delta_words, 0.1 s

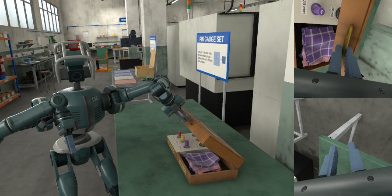R -321 430 841, 25 90 -35, -51 43 74, 22. L 173 408 1091, 62 78 10, 77 -62 12, 8. Base. Camera 634, -1 26 97, 100 5 0

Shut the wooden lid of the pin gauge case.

R right 0 L left 13 down 16 near 3 tipaway 0 close 3 B500500500
